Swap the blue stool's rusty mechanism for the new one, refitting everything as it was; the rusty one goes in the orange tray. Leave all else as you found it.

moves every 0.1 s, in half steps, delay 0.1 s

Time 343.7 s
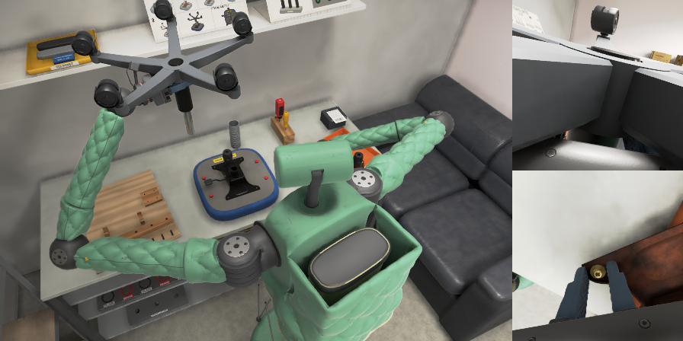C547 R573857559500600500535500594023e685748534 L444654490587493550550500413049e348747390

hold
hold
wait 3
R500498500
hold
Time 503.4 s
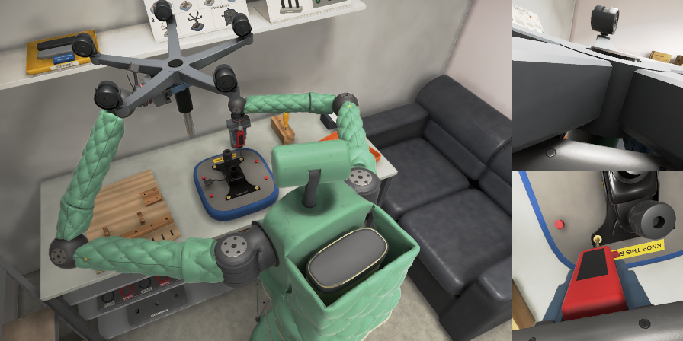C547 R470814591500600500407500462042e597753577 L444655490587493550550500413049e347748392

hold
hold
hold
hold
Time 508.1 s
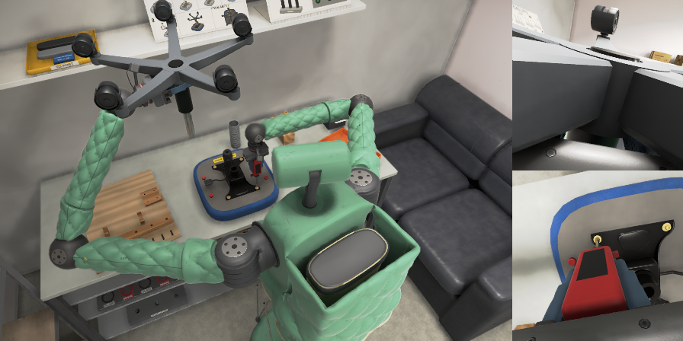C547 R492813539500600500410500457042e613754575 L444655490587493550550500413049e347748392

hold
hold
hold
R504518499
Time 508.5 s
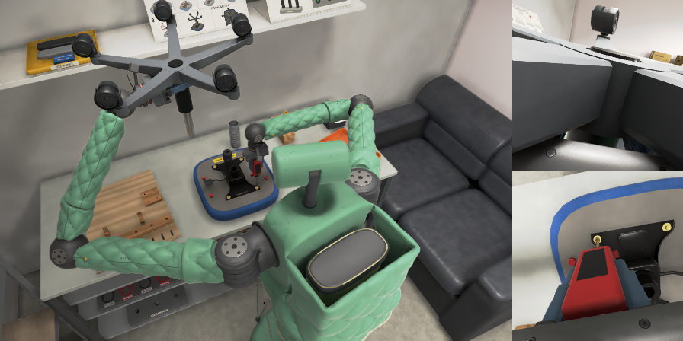C547 R492813539500600500410500457042e613754575 L444655490587493550550500413049e347749392

hold
R504518499
R504518500
R504518500
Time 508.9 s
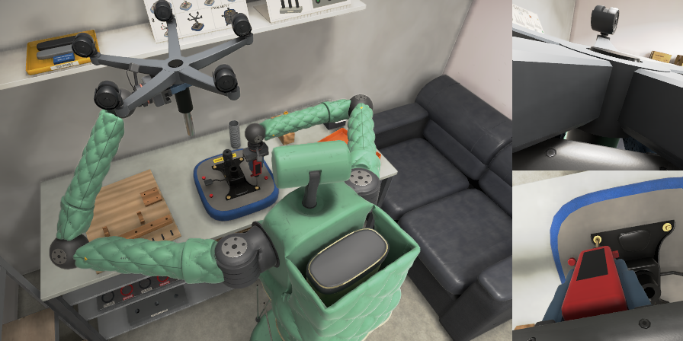C547 R492813539500600500410500457042e613755575 L444655490587493550550500413049e347749392

hold
R504518499
hold
hold
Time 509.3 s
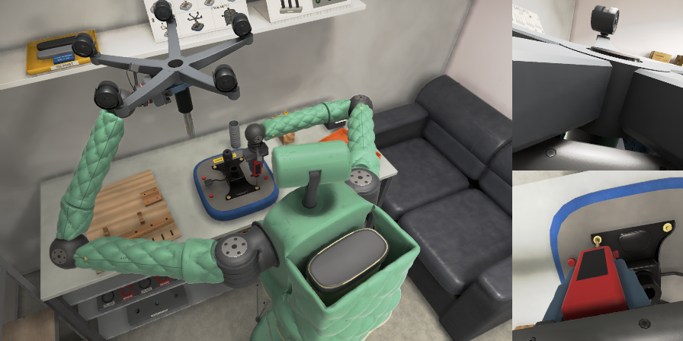C547 R492813539500600500410500457042e613755575 L444655490587493550550500413049e347749392

hold
hold
hold
hold
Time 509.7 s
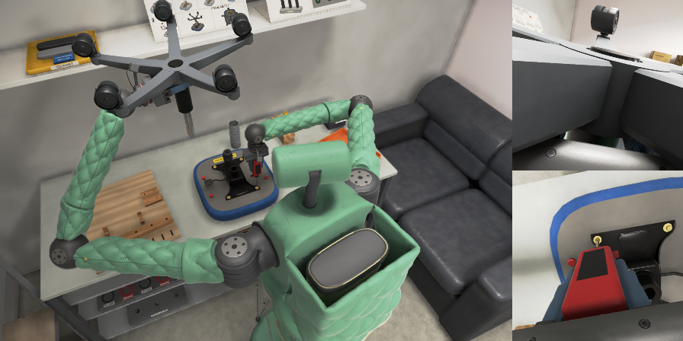C547 R492814539500600500410500457042e613755575 L444655490587493550550500413049e347749392

hold
hold
hold
hold
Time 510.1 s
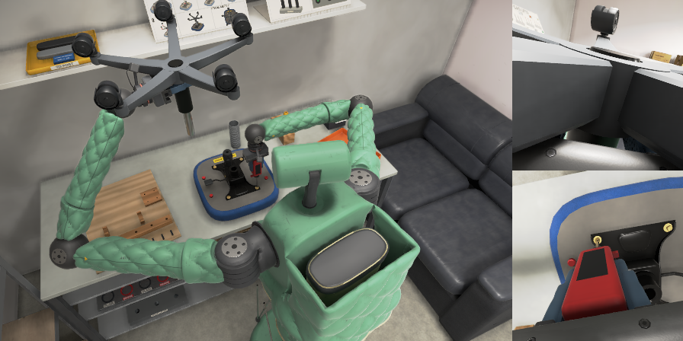C547 R492814539500600500410500457042e613755575 L444655490587493550550500413049e347749392

hold
hold
hold
hold
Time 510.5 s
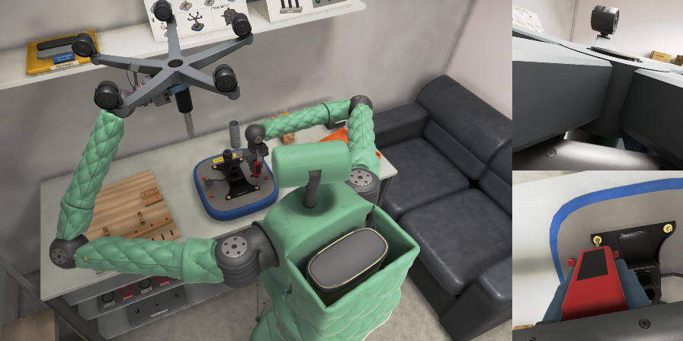C547 R492814539500600500410500456042e613755575 L444655490587493550550500413049e347748392

hold
hold
hold
hold
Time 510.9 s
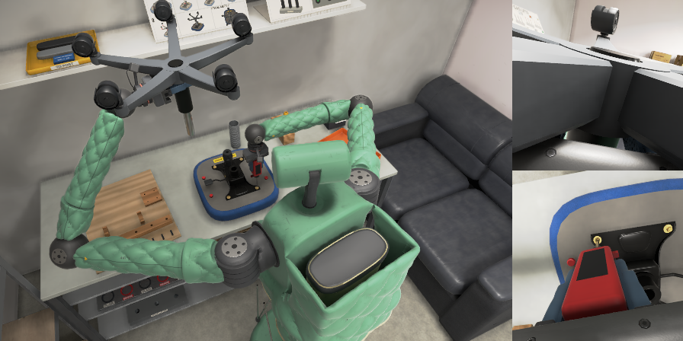C547 R492814539500600500410500455042e613755575 L444655490587493550550500413049e347748392

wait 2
R504506499500502500500
R504500499500498500500
R504496499500494500500
R504490499502492500500
R504480499502494500500e494486503
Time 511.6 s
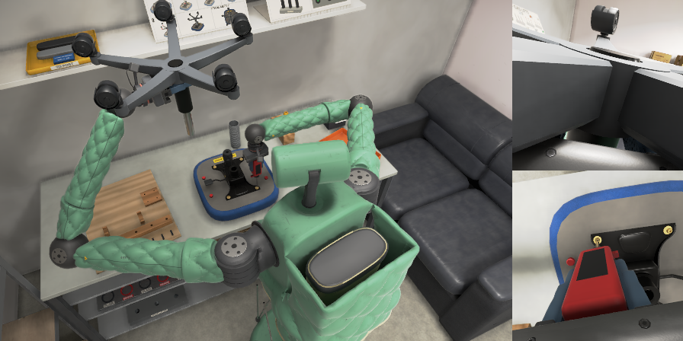C547 R492814539500600499412500453042e613755575 L443655490587493550550500413049e347748392

R504472499
R504478499
hold
R502496498
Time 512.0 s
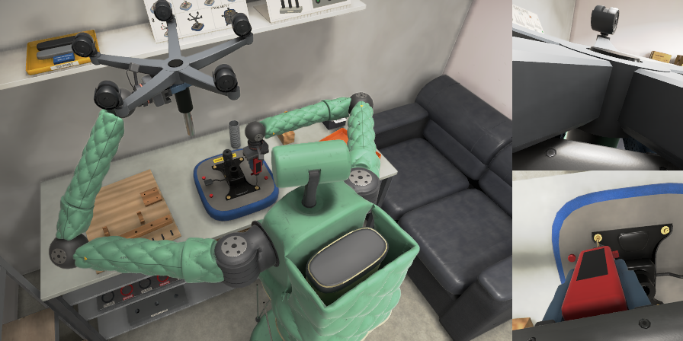C547 R492810539500600500413500451042e613752575 L444655490587493550550500413049e347748391

hold
R502494498
R502484498
R497474496
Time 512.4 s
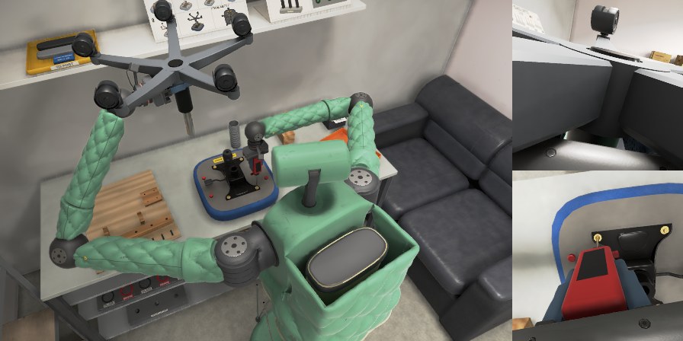C547 R492810539500600500413500451042e613752575 L444655490587493550550500413049e347748392

R473476487
R450484478
R431494469
R418502465
